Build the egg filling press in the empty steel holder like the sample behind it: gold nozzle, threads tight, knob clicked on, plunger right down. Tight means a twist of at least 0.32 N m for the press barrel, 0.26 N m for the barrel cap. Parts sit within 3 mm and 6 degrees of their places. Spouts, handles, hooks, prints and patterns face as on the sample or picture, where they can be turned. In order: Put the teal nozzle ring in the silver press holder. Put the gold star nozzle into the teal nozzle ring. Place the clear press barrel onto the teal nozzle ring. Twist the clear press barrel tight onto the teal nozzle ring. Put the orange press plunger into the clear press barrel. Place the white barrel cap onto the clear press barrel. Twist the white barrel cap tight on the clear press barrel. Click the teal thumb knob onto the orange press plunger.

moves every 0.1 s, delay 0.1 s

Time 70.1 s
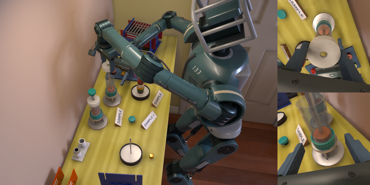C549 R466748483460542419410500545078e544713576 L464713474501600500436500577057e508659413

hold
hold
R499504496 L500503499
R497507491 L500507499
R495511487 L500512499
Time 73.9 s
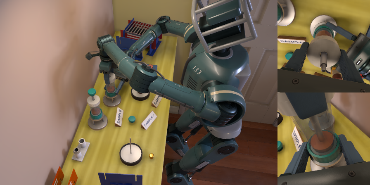C549 R462755473459542419410500545057e536717570 L464731474500600500541500591057e503669410

L500504500500552500500
L500504500500552500500
L500504500500552500500
L500503500500552500500
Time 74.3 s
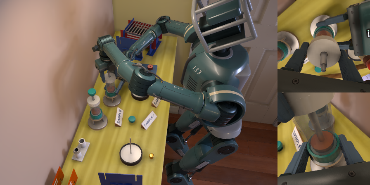C549 R462755473459542419410500545057e536717570 L464731474500600500593500538057e502672409

L500503500500552500500
L501503500500552500500
L501503500499552500500
L501503500499552500500
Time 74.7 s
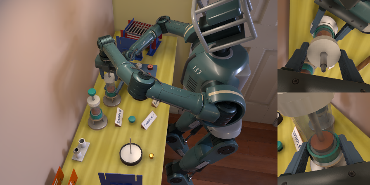C549 R462755473459542419410500545057e536717570 L464731474500600500593500463057e501675408

L501503500499552500500
L501503500499552500500e500502500
L501503500499552500500
L501503500499551500500
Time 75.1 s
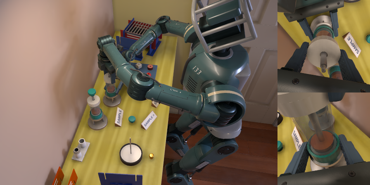C549 R462755473459542419410500545057e536717570 L464731474500600500550501414057e501676408

L501503500499552500500
L501503499499553500500
L501503499499553500500
L501503499499551500500
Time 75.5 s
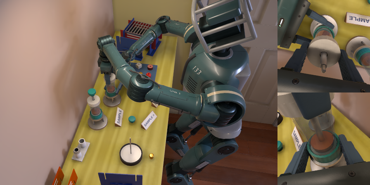C549 R462755473459542419410499545057e536717570 L464731474500600501467501406057e500678408

L501503500499544500500
R500501500500500499500 L501503500499536500511
L501502500499521500500
L501502500500508500500
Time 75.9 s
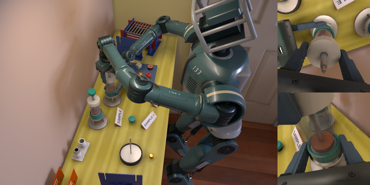C549 R462755473460542419410500545057e536717570 L464731474500600500426500433068e500679408

hold
L499500499500498500500
L499500500500485500500
L499500500500470500500
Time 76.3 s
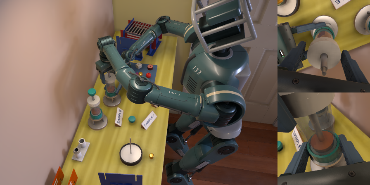C549 R462755473460542419410500545057e536717570 L464731474500600500431500428068e500679407

L500500500500458500500
L500500500500450500500
L500500500500446500500e501494501
L500500500500445500500
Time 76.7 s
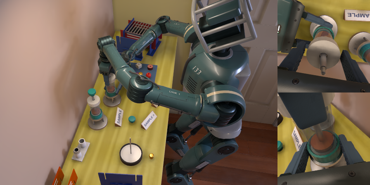C549 R462755473460542419410500545057e536717570 L464731474500600500484500401068e500679407

L500499500500445500500
L500500500500445500500
L499500500500445500500
L500500500500446500500e502493502
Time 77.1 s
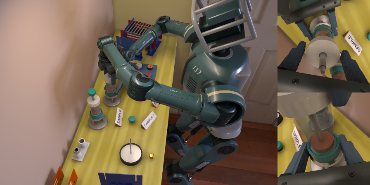C549 R462755473460542419410500545057e536717570 L464731474500600500569500428068e501676408

L500500500500445500500
L500500501500445500500
L500500501500445500500
L500500500500446500500
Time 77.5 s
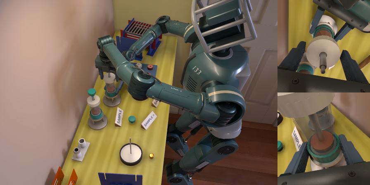C549 R462755473460542419410500545057e536717570 L464731474500600500600500491068e501674409

L499500499500446501500
L499500500500446501500
L500500500501445500500e503490501
L500499500501445500500
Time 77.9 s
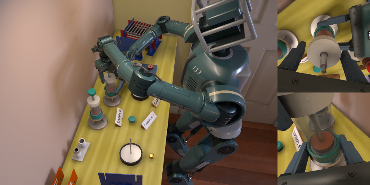C549 R462755473460542419410500545057e536717570 L464731474500600500568500573068e502671409

L500499500500445500500
L500500501500445500500
L499500500500445500500
L500500500500445500500
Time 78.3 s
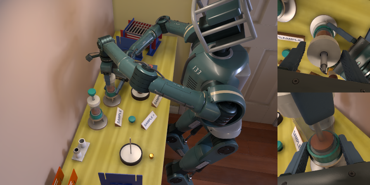C549 R462755473460542419410500545057e536717570 L464731474500600500503500600068e503668410

L500500500500445500500
L500500500500445500500
L499500500501446500500
L499500500501446500500
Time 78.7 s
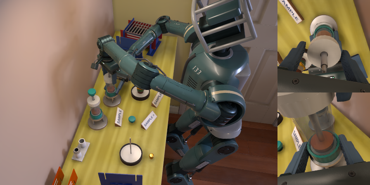C549 R462755473460542419410500545057e536717570 L464731474500600500429500570068e505666412

L500500500500446500500
L500500501500447500500
L500499500500453500500e506491506
L500500500500463500500
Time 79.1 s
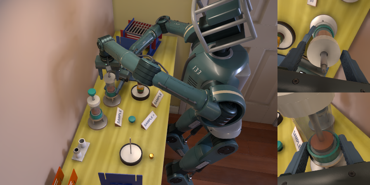C549 R462755473460542419410500545057e536717570 L464731474500600500400500491068e507662414

L500500500500479500500
L500500500500492500500
hold
L500500500500500500484
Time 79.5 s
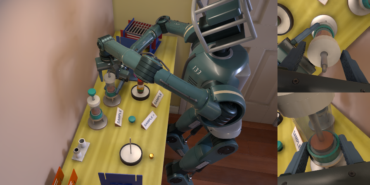C549 R462755473460542419410500545057e536717570 L464731474500600500404500472068e508661415

hold
hold
hold
hold
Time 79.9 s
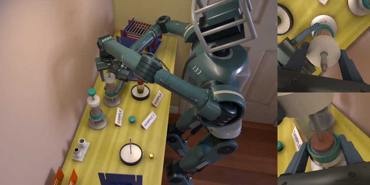C549 R462755473460542419410500545057e536717570 L464731474500600500404500472057e508661415

hold
L500501500500515500494
L500501500500531500500
L500501500500543500500
L500501500500551500500
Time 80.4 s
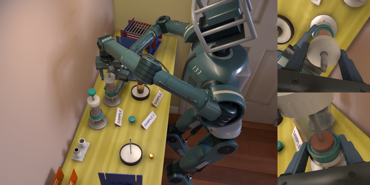C549 R462755473459542419410500545057e536717570 L464731474500600500401500511057e507662413

L500501500499555500500
L500501500499554500500
L500501500499554500500
L500502500499555500500
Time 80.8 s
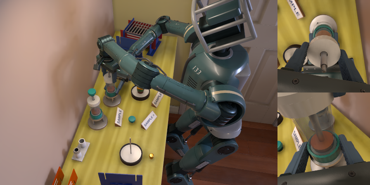C549 R462755473459542419410500545057e536717570 L464731474500600500440500580057e504666411

L500502500499555500500
L500502500499555500500
L500502500499555500500
L500502499499554500500
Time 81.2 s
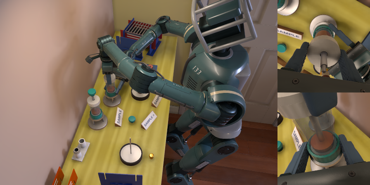C549 R462755473459542419411500545057e536717570 L464731474500600500518500598057e503670410

L500502499500554500500
L500502499500555500500e498503500
L500502500499555501500
L500502500499555501500
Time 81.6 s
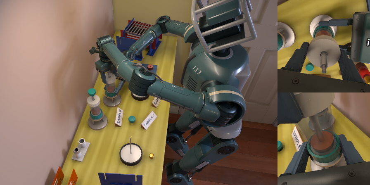C549 R462755473459542419410499545057e536717570 L464731474501600500584499555057e502671409

L500503500500555501500
L500503500500555500500
L500503500500554501500
L500503500500555501500
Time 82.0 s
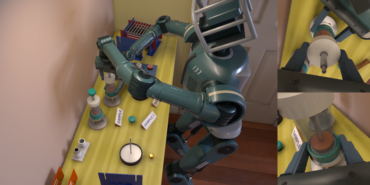C549 R462755473459542419410499545057e536717570 L464731474500600500597500477057e501674409

L500503500500555500500
L500503500500554500500
L500503500500555500500
L500503500500555500500
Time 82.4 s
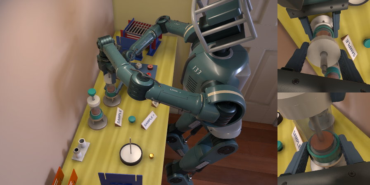C549 R462755473459542419410499545057e536717570 L464731474500600500549500413057e501677408

L500503500500555500500
L500503500500556500500
L500503500500555500500
L501503500500553500500
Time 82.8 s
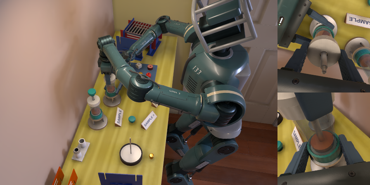C549 R462755473459542419411500545057e536717570 L464731474500600500470499405057e500679408

L501503500500546499500
L501503500500538499511
L501503500500522499500
hold
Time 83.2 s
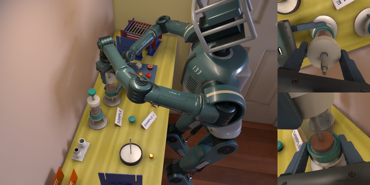C549 R462755473460542419410500545057e536717570 L464732474500600500425500434068e500680408

hold
L500500500500497500500
L499500500500485500500
L499500500500471500500e501495501
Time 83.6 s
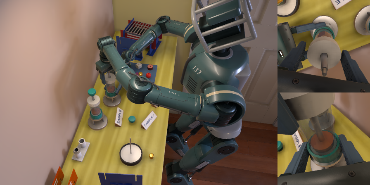C549 R462755473460542419410500545057e536717570 L464732474500600500427500431068e500680408

L500500500500458500500
L500500500500450501500
L500500500500446501500
L499500500500445500500
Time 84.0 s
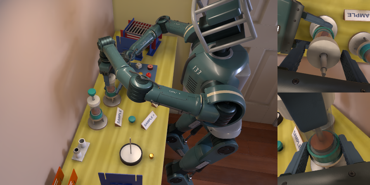C549 R462755473460542419410500545057e536717570 L464732474500600500494500400068e500678408

L499500500501446500500
L500500500501446500500
L500500500500445500500
L500500500500445500500e502492502
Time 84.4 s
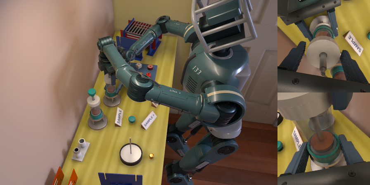C549 R462755473460542419410500544057e536717570 L464732474500600500568500427068e500677408

L500500500500446500500
L500500500500446500500
L499500501500445500500
L499500501500447500500
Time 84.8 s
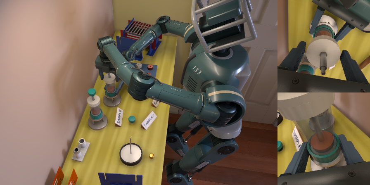C549 R462755473460542419410500544057e536717570 L464732474500600500600500500068e501674409

L500500500500454500500
L500499500500464500500
L500500500500479500500
hold
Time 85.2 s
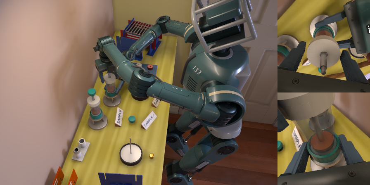C549 R462755473460542419410500544057e536717570 L464732474500600500586500551068e502673409

L500500500500499500500
L499500500500500500483
hold
hold
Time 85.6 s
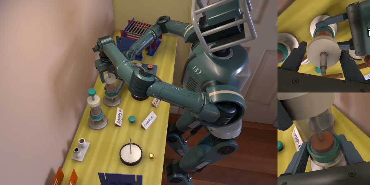C549 R462755473460542419410500544057e536717570 L464732474500600500585500552058e502673409

hold
hold
L500500500500500500493
hold
L500500500500500500504
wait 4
L500501500500514500500
L500501500500529500500
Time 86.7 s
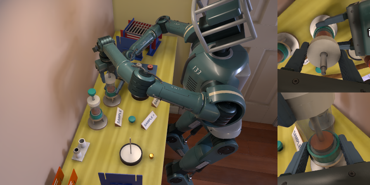C549 R462755473460542419410500544057e536717570 L464732474500600500589500545057e502673409

L500501500500541500500
L500501500500547500500
L500501500500550500500
L500501500500551500500
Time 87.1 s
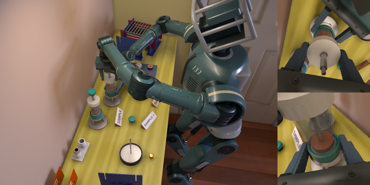C549 R462755473460542419410500544057e536717570 L464732474500600500598500480057e501675409

L500501500500552500500
L500501500500551500500e499502499
L500502500500551500500
L500502500500551500500
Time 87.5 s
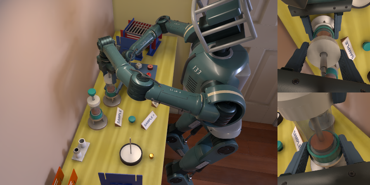C549 R462755473460542419410500545057e536717570 L464732474500600500557500418057e500676408

L500502500500551500500
L500502500500550500500
L500502500500544500500
L500502500500536500500
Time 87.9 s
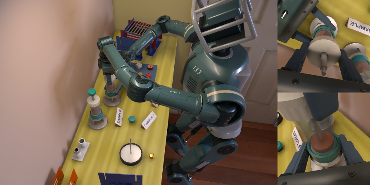C549 R462755473459542419411500545057e536716570 L464732474500600500497500400057e500678408

L500502500500522500500
hold
L500502500500504500500
hold
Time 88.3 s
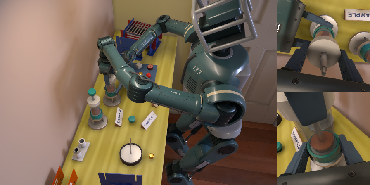C549 R462755473458542420411500546057e536716570 L464732474500600500474500404057e500679408

R500500500500498500521 L500502500500503500511
hold
hold
R500499499
R501499500 L501498499500501500500
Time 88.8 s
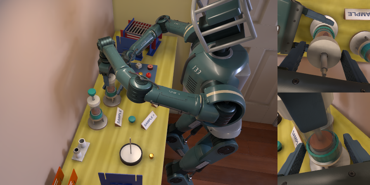C549 R462755473459542419411500545078e536716570 L464733474500600500471500404068e500679408

R504496506500499500500 L500490500
R507491514 L500480500
R512485524 L501468500
R516481530 L501460499500500500483
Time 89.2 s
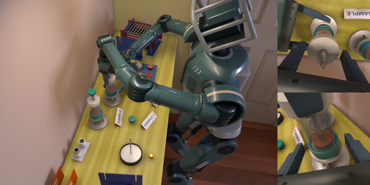C549 R464753476460542419410500545078e538716572 L464728474500600500471500404068e500677408

R517478533 L505464494
R516479531 L510473488500499500500
R513484524 L515491479
R508489516 L522507472e498495459
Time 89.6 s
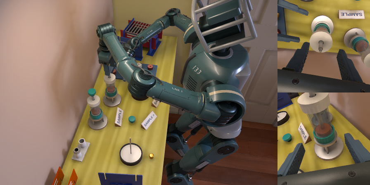C549 R471743491459542419411500545078e553708581 L467713470499600500471500404051e502669402

R504495508 L526519466
L528525463500499499500
R500500500 L529528462
L529529463
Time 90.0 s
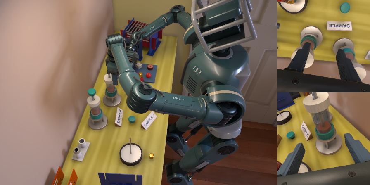C549 R473741494460542419410500544078e556707582 L477720457499600500472500404051e501670386

L526531467
L522535472499499499500
L515541481
L509546488
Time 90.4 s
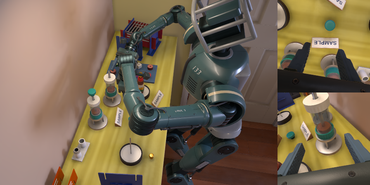C549 R473741494460542419410500544078e555707582 L488733443500600500473500404051e503676369

L504548494500500500500e498520495
L501546498
L500537500
L500525500500499500500
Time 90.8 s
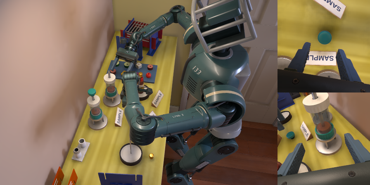C549 R473741494460542419410500544078e555707582 L491756440500600500473500404051e502687367

L500512500
hold
hold
hold
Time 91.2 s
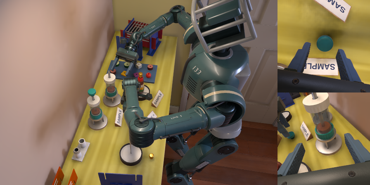C549 R473741494460542419410500544078e555707582 L491760440500600500474500403051e502688367

L501506499
L501513498
L501518498
L500520498
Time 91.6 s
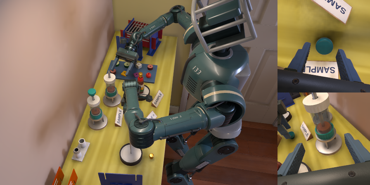C549 R473741494460542419410500544078e555707582 L491765439500600500474500403051e502691367

L500516499
L500510500
L500505500
hold
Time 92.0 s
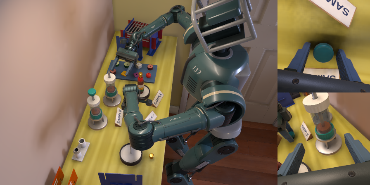C549 R473741494460542419410500544078e555707582 L491770439500600500474500403051e502694367

hold
hold
L500500500500500500475
hold
hold
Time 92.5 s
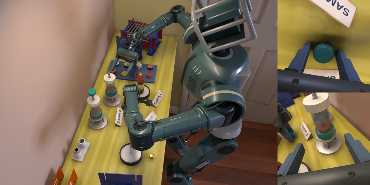C549 R473741494460542419410500544078e555707582 L491770439500600500474500403046e502694367

hold
hold
hold
L500495500
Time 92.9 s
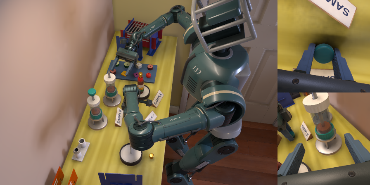C549 R473741494460542419410500544078e555707582 L491770439500600500474500403033e502694367

L500486500500500500490
L498474502
L497463504
L494457509
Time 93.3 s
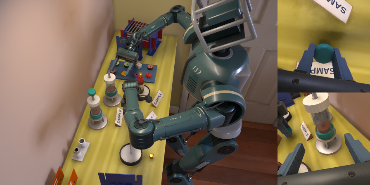C549 R473741494460542419410500544078e555707582 L491760440500600500474500403033e502689367

L489455515e498476514
L484456521e497476520
L480457526500499500500
L478458529
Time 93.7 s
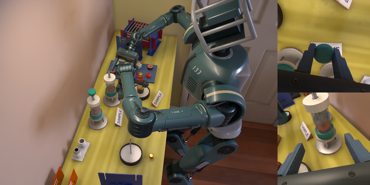C549 R473741494460542419410500545078e555707582 L485743446500600500474500403033e501681372

L477460530
L477459530
L478460529
L478461529
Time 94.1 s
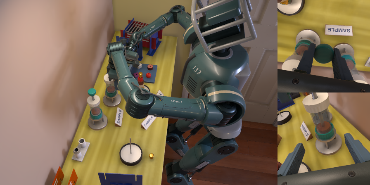C549 R473741494460542419410500545078e555707582 L474723461501600500475500403033e500672391

L478462528500499501500
L480469525
L484482520
L489496514
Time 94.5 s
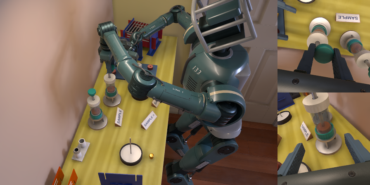C549 R473741494460542419410500545078e555707582 L466710472500600500476500403033e503668408

L493505508
L496508503
hold
hold
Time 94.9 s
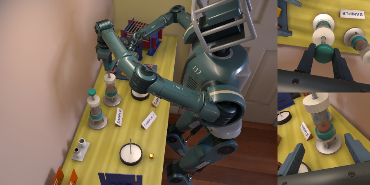C549 R473741494460542419410500544078e555707582 L464712474500600500476500403033e503669411

hold
L500503501
L500506501
L501508500
L500509500
